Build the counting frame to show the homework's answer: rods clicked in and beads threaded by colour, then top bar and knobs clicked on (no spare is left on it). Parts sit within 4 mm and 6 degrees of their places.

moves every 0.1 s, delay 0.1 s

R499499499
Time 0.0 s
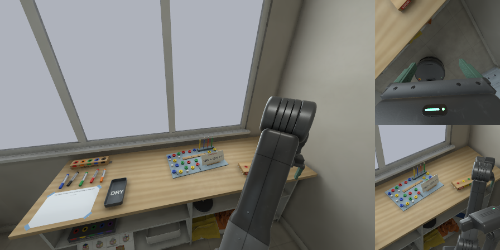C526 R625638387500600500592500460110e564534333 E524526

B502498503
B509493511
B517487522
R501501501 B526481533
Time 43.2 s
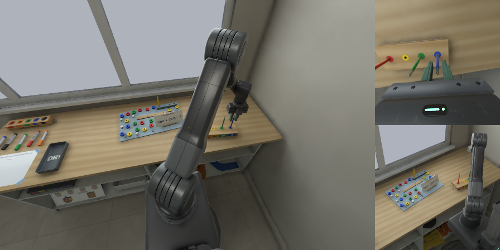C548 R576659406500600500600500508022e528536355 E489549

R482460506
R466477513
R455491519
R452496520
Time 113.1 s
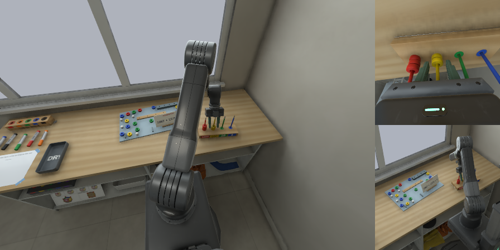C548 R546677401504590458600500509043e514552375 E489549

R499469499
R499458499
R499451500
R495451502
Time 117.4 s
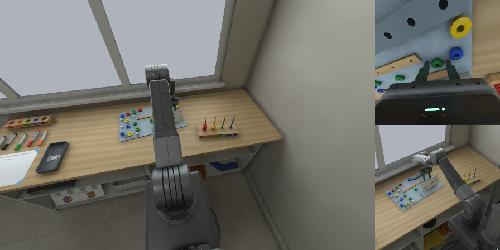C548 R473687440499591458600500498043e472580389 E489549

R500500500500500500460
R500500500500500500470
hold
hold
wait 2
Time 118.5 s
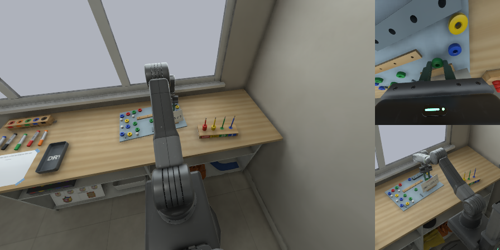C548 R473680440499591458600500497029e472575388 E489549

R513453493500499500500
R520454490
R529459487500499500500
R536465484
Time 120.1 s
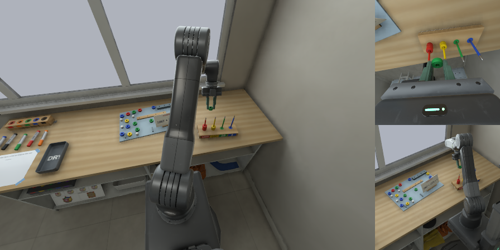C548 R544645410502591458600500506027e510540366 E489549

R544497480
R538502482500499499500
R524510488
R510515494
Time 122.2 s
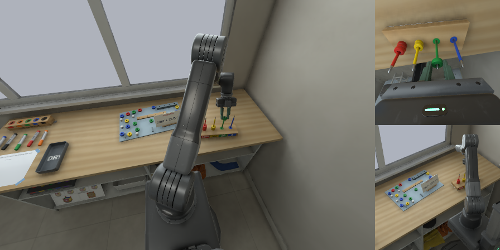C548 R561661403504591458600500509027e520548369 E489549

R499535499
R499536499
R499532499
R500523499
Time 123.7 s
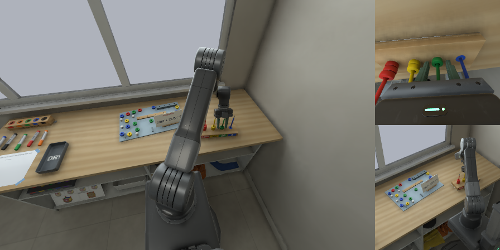C548 R561678403504591458600500509042e523557375 E489549

R499457499
R499449499
R497448499
R487452501
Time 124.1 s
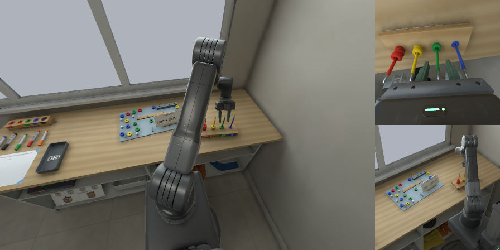C548 R561659403504591459600500509042e519545367 E489549

R474460504
R460477506
R451494507
R447503508
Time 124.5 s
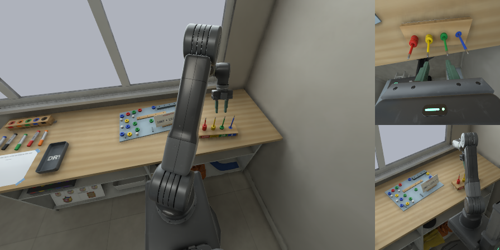C548 R548645405504591458600500509042e509538364 E489549

R447504508
R447504508
R447504508
R446504508
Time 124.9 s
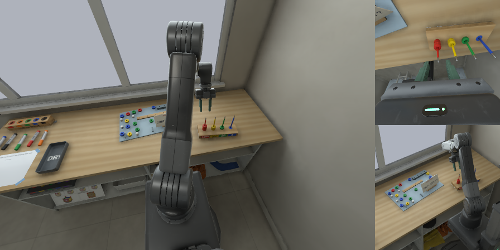C548 R524647409504591458600500509042e497537365 E489549

R447504508
R447504508
R447504508
R447504508
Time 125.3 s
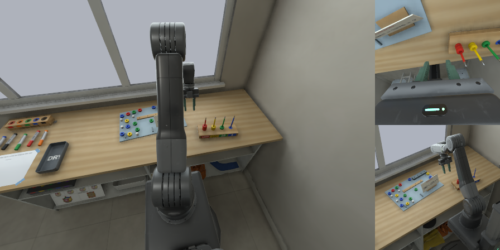C548 R501650413504591458600500509042e485539367 E489549

R448504508
R448504508
R447504508
R447504508
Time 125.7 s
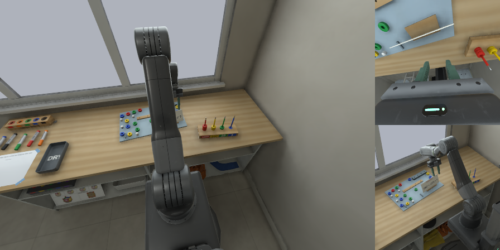C548 R477652418504591458600500509042e473543368 E489549

R448505508
R449508508
R451514508
R456524507
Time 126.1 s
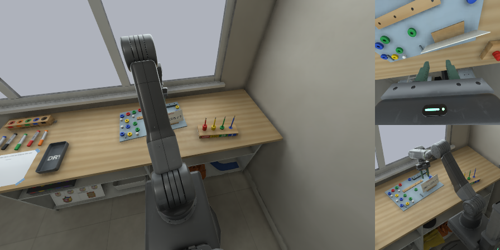C548 R454655422504591458600499509042e461550371 E489549

R462533505
R473539503
R484541502
R492534501
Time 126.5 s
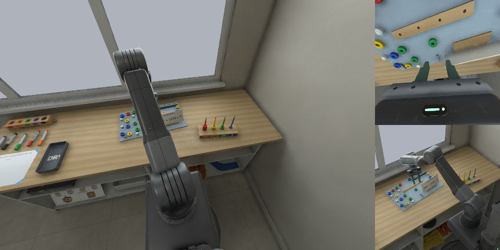C548 R440670424504591458600499509042e452564376 E489549

R497524500
R500514500
R501507500
hold
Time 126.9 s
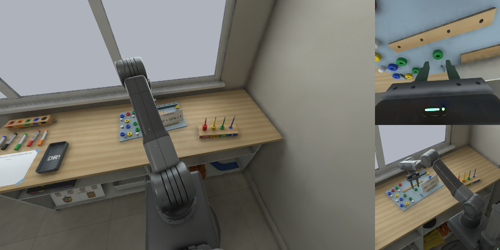C548 R438680424504591458600500509042e451569378 E489549

hold
R501499499
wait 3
R501499499
R502499499
hold
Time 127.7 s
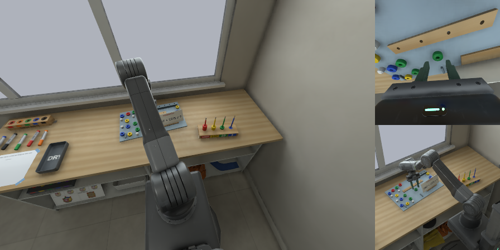C548 R438681424504591458600500509042e451569378 E489549

hold
hold
R501505500
R501510500
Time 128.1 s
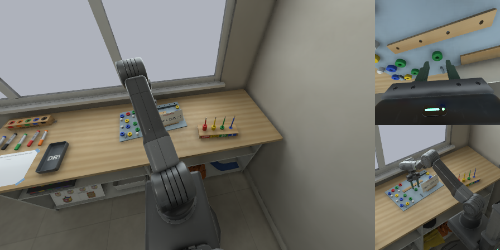C548 R438682425504591458600500509042e451569379 E489549

R501512499
R501511499
R501508499
R500504500
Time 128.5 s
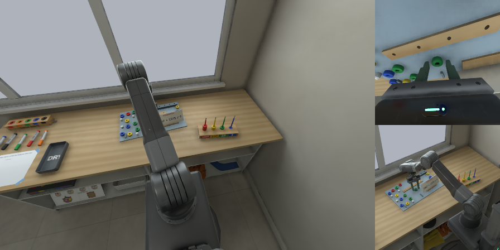C548 R439687424504591458600500509042e450572380 E489549

hold
hold
R501499499500500500460
R501499499500500500460
R501499499500500500460
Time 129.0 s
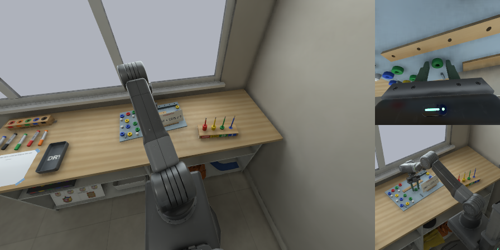C548 R439687424504591458600500509039e450573380 E489549

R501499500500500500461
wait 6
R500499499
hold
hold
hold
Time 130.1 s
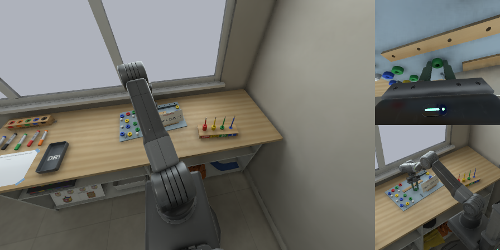C548 R438687425504591458600500509029e450573380 E489549

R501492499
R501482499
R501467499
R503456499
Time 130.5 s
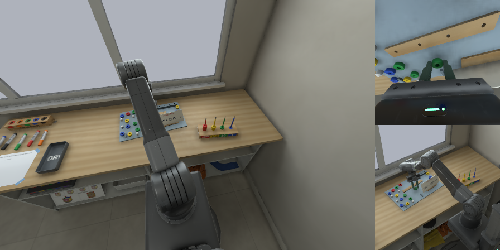C548 R439679424504591458600500509029e451568378 E489549

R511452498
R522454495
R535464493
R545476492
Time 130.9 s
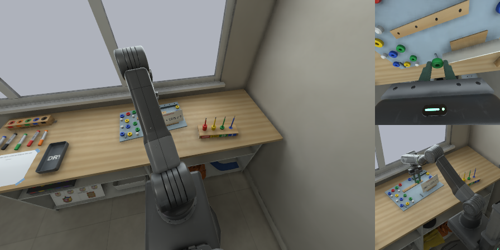C548 R448660423504591458600500509030e458553372 E489549

R551486491
R554490490
R554492490
R554492490
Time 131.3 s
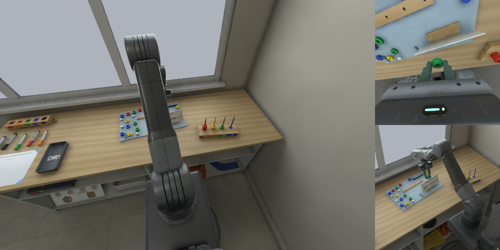C548 R471655419503591458600500508029e471545370 E489549

R553493490
R553493490
R553492490
R553492490
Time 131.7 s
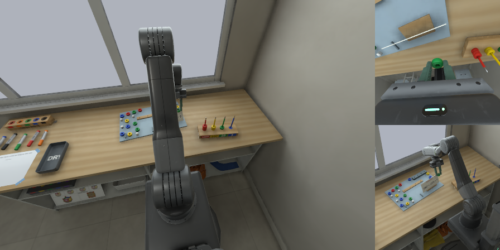C548 R494652415503591458600500508029e483541368 E489549

R553492490
R553492490
R553492490
R553492490
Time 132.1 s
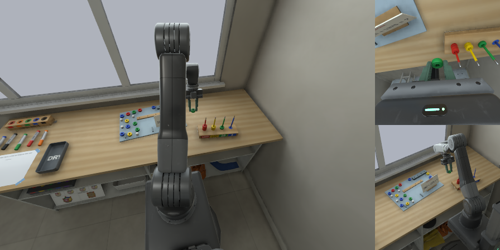C548 R518649411503591458600500508029e496538366 E489549

R553492490
R553492490
R552492490
R552493490
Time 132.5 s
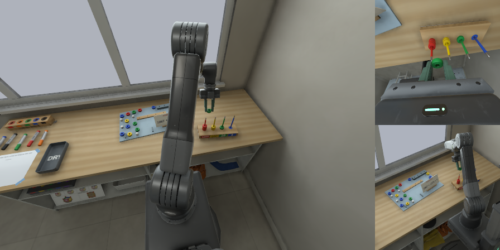C548 R542646407503591458600500508029e508538364 E489549

R549496490
R544500492
R529508494
R513515496
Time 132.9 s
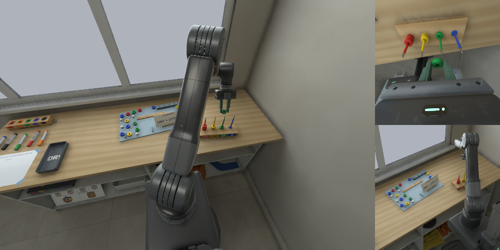C548 R560647403503591458600500508029e518541364 E489549

R503513498
R500507499
hold
hold
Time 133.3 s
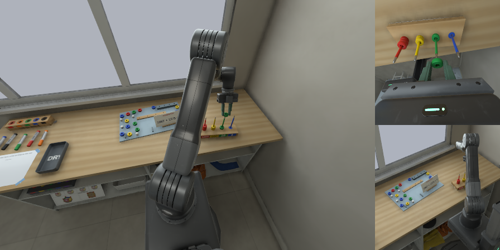C548 R561651403504591458600500509029e519542365 E489549

hold
hold
hold
R498499499
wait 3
R499504499
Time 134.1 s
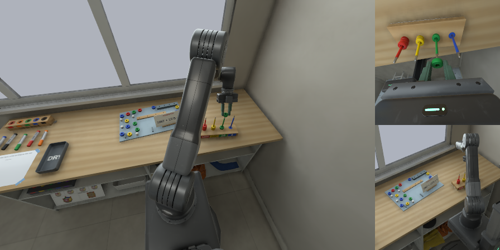C548 R561651403504591458600500509029e519542365 E489549

R499508499
R499511499
R499513498
R500515498
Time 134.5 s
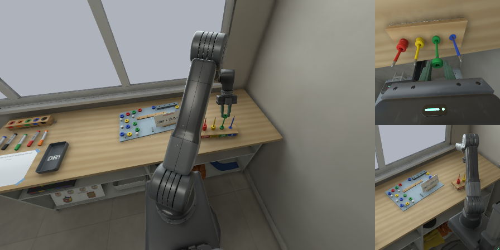C548 R561656403504591458600500509029e520545367 E489549

R500518499
R499525499
R499531499
R499531499
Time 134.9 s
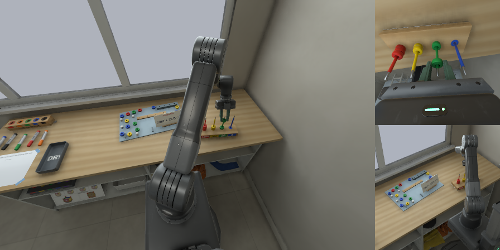C548 R561667403504591458600500509029e521551371 E489549

R499528499
R500521499
R500512499500500500513
R499505499
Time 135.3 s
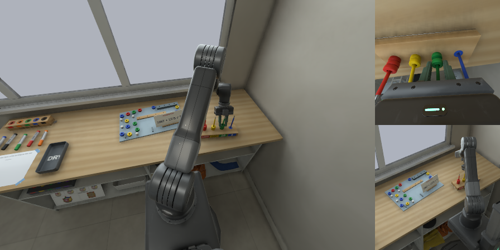C548 R561677403504590458600500508029e523557375 E489549

hold
hold
hold
hold
R500492499
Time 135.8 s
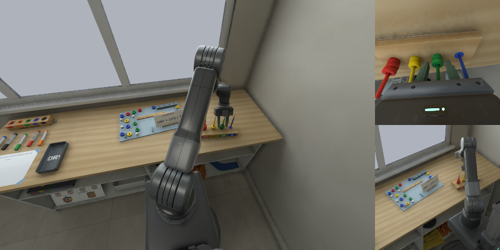C548 R561677403504591458600500508042e523557375 E489549

R500482499
R499469499
R498458499
R497451499
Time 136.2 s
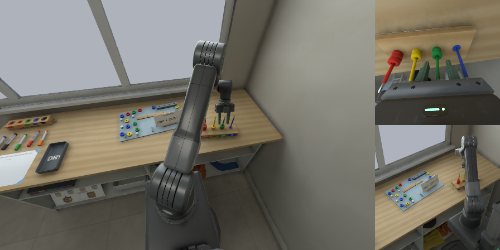C548 R561665403504591458600500509042e521549370 E489549

R494449499
R483452499
R471459499
R459474499
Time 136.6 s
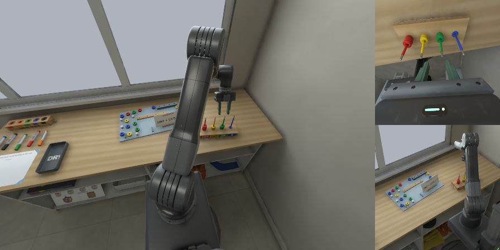C548 R554644403504591458600500509042e514538362 E489549

R451489500
R448502499
R449509499
R449512499
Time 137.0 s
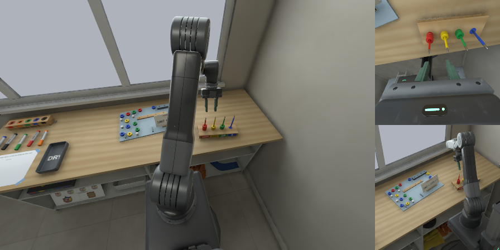C548 R532644403504590458600500509042e503534360 E489549

R448513499
R448513499
R449512499
R449513499
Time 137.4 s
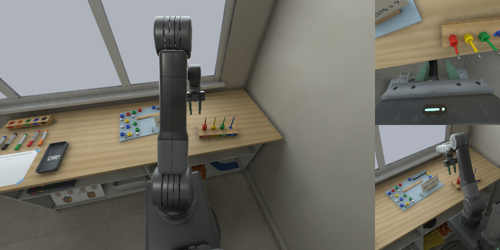C548 R509650403504590458600500509042e491534362 E489549

R449513499
R449513499
R449513500
R449513500
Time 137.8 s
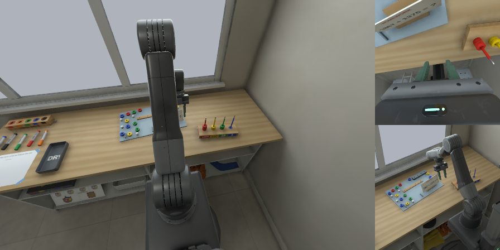C548 R487656404504590458600499509042e479537364 E489549

R449512499
R449513499
R449513499
R450513499
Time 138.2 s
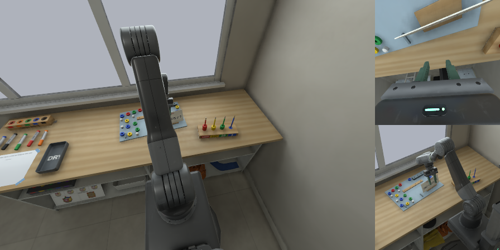C548 R464662404504590457600499509042e466541365 E489549

R450512500
R450513500
R449513499
R450513499
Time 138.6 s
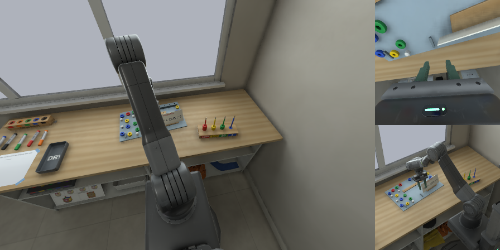C548 R441668404504590458600499509042e453548365 E489549

R451513499
R455514500
R461516500
R474518499
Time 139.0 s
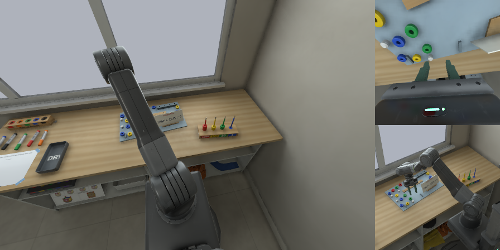C548 R421675404504590457600499509042e441557366 E489549

R488518499
R497513500
R500506500
R501502499
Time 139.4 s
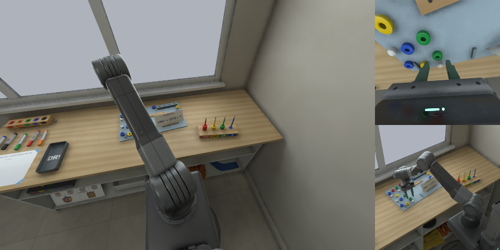C548 R418681404504590458600500509042e438562367 E489549

hold
hold
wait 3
R503499500
hold
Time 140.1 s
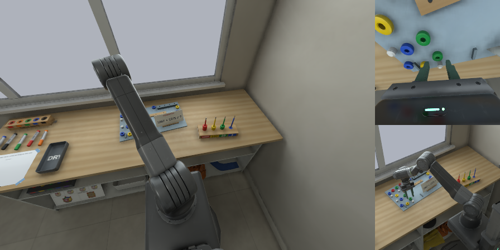C548 R418681404504590458600500509042e439562367 E489549

hold
hold
R501504499
R501509499
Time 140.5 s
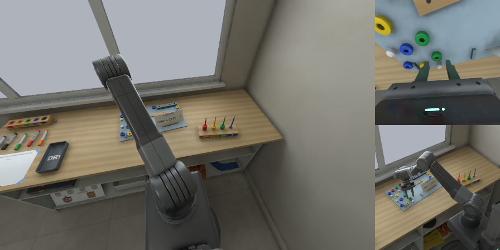C548 R418682404504591458600500509042e439562368 E489549

R501512499
R501511500
R501508499
R501504499
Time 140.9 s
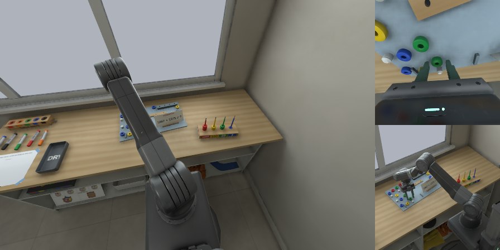C548 R418687404504590458600500508042e438565369 E489549

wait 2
R501499499500500500460
R501499499500500500460
R500499499500500500460
hold
R501499500
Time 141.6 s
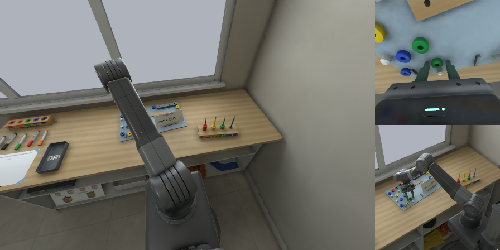C548 R418687404504590457600500508029e437566369 E489549

R501499500500500500490
R501499499500500500490
R501499499500500500490
hold
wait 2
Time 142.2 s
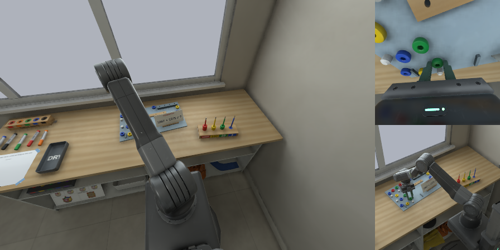C548 R418687404504590457600499508029e437566369 E489549

hold
R501492499
R503483499
R512471499
R523465500
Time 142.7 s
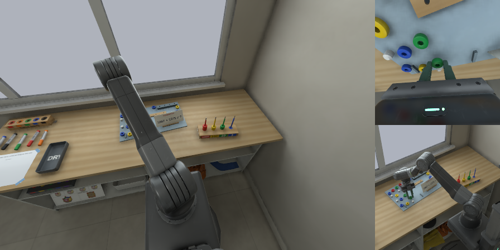C548 R420680404504590457600499508029e440560367 E489549

R537470500
R548479499500500500500
R552484499
R553486499
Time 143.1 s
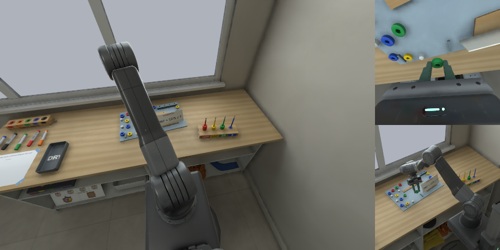C548 R439669404503591458600500508029e452549366 E489549

R553487499
R553486499
R553486499
R553487499
